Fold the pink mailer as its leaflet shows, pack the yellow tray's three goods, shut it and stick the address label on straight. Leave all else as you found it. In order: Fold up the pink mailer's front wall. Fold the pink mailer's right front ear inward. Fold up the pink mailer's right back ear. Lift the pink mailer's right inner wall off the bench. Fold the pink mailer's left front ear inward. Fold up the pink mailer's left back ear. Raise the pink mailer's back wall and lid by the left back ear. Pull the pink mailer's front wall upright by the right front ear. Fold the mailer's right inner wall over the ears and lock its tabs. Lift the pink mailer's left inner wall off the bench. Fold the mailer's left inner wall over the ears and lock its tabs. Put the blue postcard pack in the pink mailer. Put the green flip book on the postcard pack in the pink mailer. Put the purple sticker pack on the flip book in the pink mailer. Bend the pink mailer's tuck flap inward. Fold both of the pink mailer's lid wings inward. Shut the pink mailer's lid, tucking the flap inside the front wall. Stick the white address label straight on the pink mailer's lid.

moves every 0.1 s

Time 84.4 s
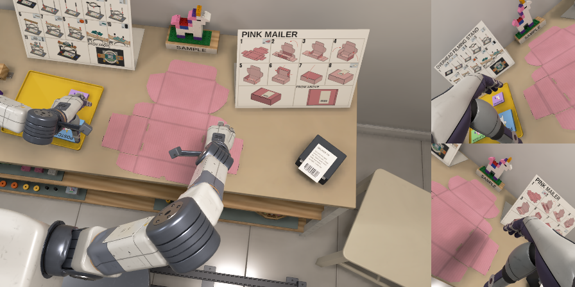C569 R500775354500600500513500599096t515488623i521606624m504606625r487607622l472604602e488666276 L403769372500600500487500401096t515512623i521394624m504394625r487393622l472396602e320717373

hold
R500497500 L500497500
R500491500e500491500 L500491500e500491500
R500482500e500482500 L500482500e500482500
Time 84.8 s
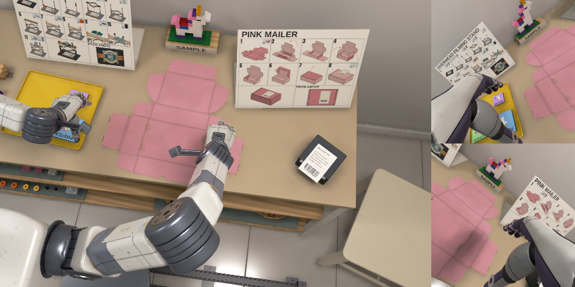C569 R500773354500600500513500599096t515488623i521606624m504606625r487607622l472604602e488665276 L403766372500600500487500401096t515512623i521394624m504394625r487393622l472396602e320716373

R500475500e499476499 L500474500e500475500
R500474499e498476498 L500474500e500476500
R500475500e499477499 L500475500e500477500
R500477500e500477500 L500478500e500478500
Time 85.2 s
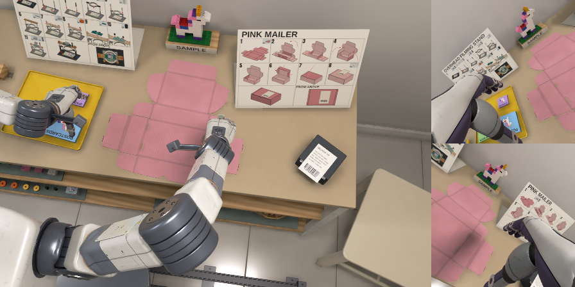C569 R500762354500600500513500599096t515488623i521606624m504606625r487607622l472604602e487656275 L403756372500600500487500401096t515512623i521394624m504394625r487393622l472396602e320706372

R500480500e501478501 L500480500e500478500
R500486500e503482503 L500486500e500482500
hold
hold
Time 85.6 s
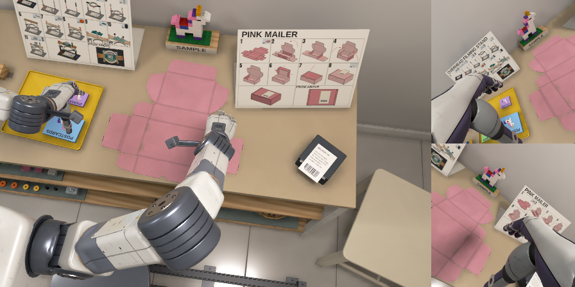C569 R500757354500600500513500599096t515488623i521606624m504606625r487607622l472604602e488648276 L403751372500600500487500401096t515512623i521394624m504394625r487393622l472396602e320699373

hold
hold
hold
hold
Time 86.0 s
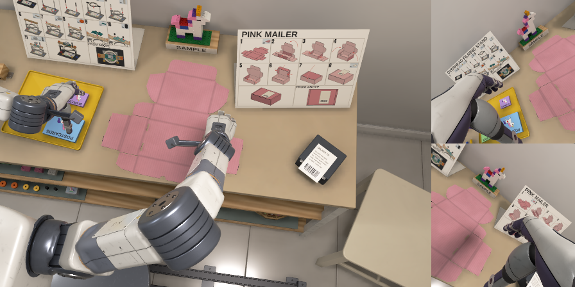C569 R500757354500600500513500599096t515488623i521606624m504606625r487607622l472604602e488649276 L403751372500600500487500401096t515512623i521394624m504394625r487393622l472396602e320699373

B500496499
B500486497
B500472494
B500459492
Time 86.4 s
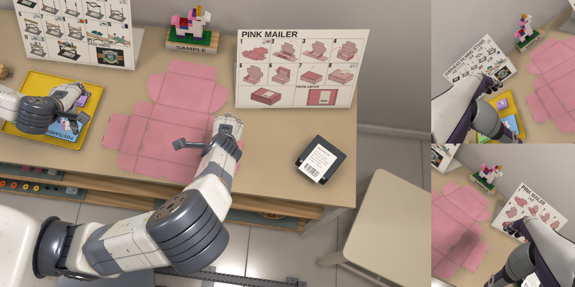C569 R507757352501600500514500599096t515488623i521606624m504606625r487607622l472604602e493649274 L410751371501600500486500401096t515512623i521394624m504394625r487393622l472396602e326699372

B500449490
B501441488
B502435487
B502433486
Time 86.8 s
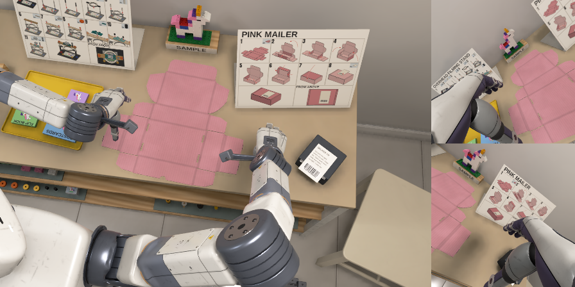C569 R536757344500600500518500598096t515488623i521606624m504606625r487607622l472604602e517649267 L440751367500600500482500402096t515512623i521394624m504394625r487393622l472396602e353699371

B502435486
B503438487
B504445489
B504455491
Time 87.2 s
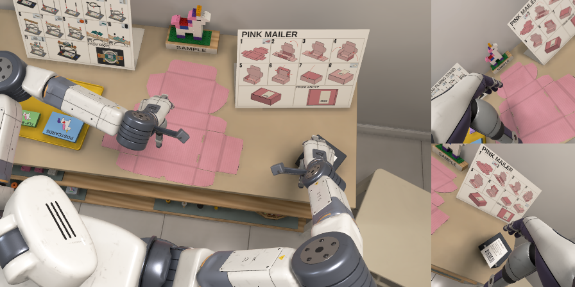C569 R565758335499600500521500598096t515488623i521606624m504606625r487607622l472604602e543649260 L469751362500600500479500402096t515512623i521394624m504394625r487393622l472396602e383699369

B503466493
B501478495
hold
hold
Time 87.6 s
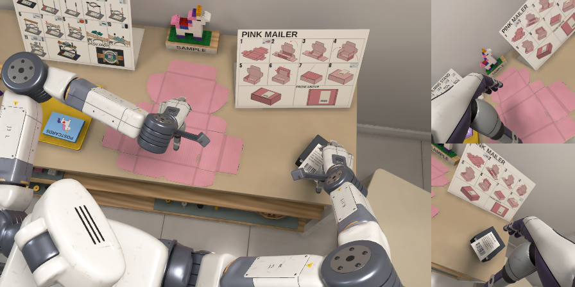C569 R573758333499600500522500597096t515488623i521606624m504606625r487607622l472604602e553649256 L478751360500600500478500403096t515512623i521394624m504394625r487393622l472396602e395699368

hold
hold
hold
hold
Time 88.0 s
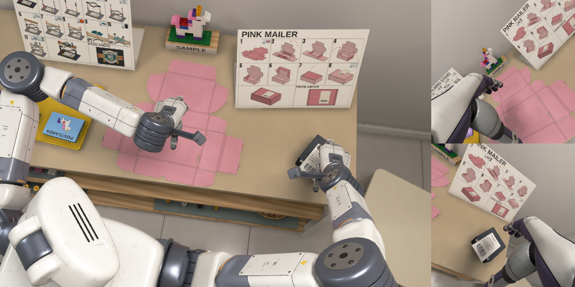C569 R572757333500600500522500597096t515488623i521606624m504606625r487607622l472604602e552649257 L476751361500600500478500402096t515512623i521394624m504394625r487393622l472396602e394699369

hold
hold
hold
hold
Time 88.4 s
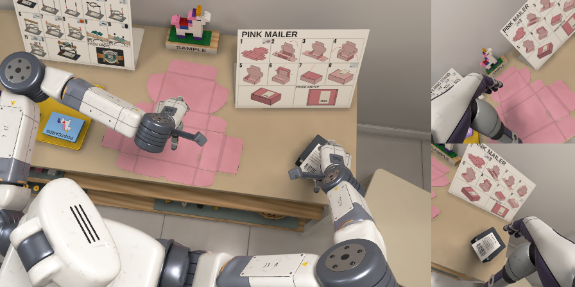C569 R572757333500600500522500597096t515488623i521606624m504606625r487607622l472604602e553649257 L477751361500600500478500403096t515512623i521394624m504394625r487393622l472396602e394699368

hold
Lm500502500
Li498500500m500519499r500511501l500502501
Li496500500m500544486r500542494l502524507
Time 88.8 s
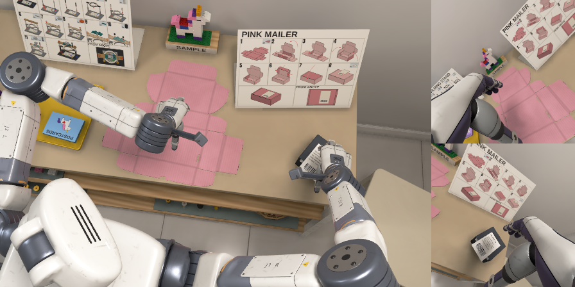C569 R572757333500600500522500597096t515488623i521606624m504606625r487607622l472604602e553649257 L477751361500600500478500403096t515512623i520394624m504406625r487400622l472398603e394699368

Li495500500m501555462r502563467l506554496
Lm502542456r503551448l507561468
Li498500500m502518468l504538454
Lm501504487l502511463
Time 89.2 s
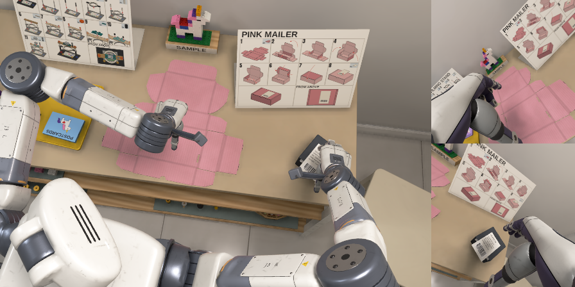C569 R572757333500600500522500597096t515488623i521606624m504606625r487607622l472604602e553649257 L477751361500600500478500403071t515512623i516395624m506456580r490460572l478462569e394699368

Lm500501494l500500484
Lm500500495r500500495l501500494
Rm500498500
Ri498500500m500481499r500489501l500498501 Lr500499497
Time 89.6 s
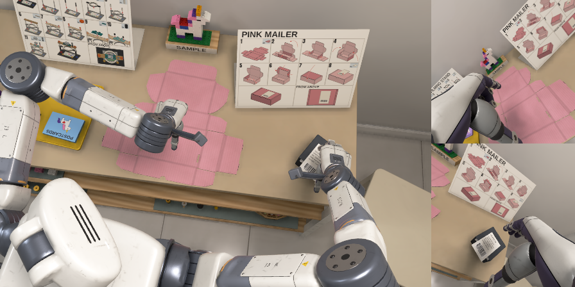C569 R572757333500600500522500597096t515488623i521606624m504605625r487606622l472604602e553649257 L477751361500600500478500403072t515512623i515394624m506456574r490460567l479461559e394699368

Ri496500500m500456485r500458494l502476507
Ri495500500m502445462r502437467l506446496
Rm502459456r503449447l507439468
Ri498500500m502482469r502476456l505461455
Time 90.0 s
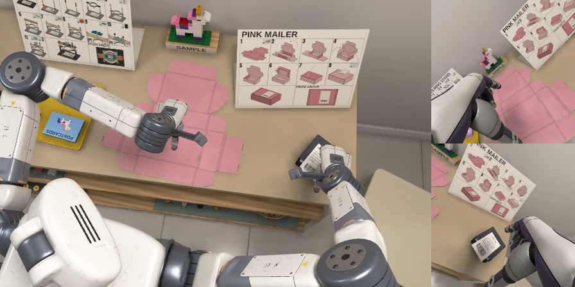C569 R572757333500600500522500597072t515488623i516604624m506546585r490540580l478542587e553649257 L477751361500600500478500403072t515512623i515394624m506456574r490460567l479461559e394699368

Rr501496479l501489465
Rm500499493l500501483
Rr500500498
Rr500501496l501500497
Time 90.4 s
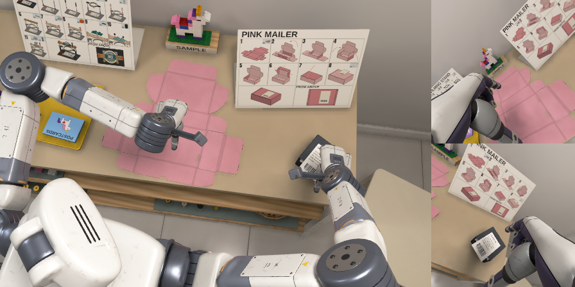C569 R572757333500600500522500597072t515488623i516605624m506544575r490539569l478539561e553649257 L477751361500600500478500403072t515512623i515394624m506456574r490460567l479461559e394699368

L501500500499501500500
Rr500500498 L502501500498503501500e499506501
Rr500500499 L503502499497506502500e498511502
L503503499497508503500e499515502
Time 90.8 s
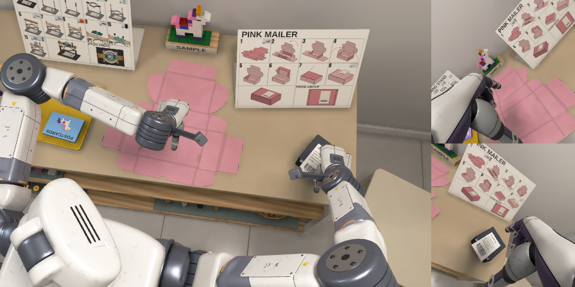C569 R572757333500600500522500597072t515488623i516605624m506544575r490540566l479539560e553649257 L478752360498600497472497404072t515512623i515394624m506456574r490460567l479461559e394702369

L504503500496511503500e497517502
L505504501495513503500e496521502
L505504502494515503500e496527502
L505505503493516503500e496529501
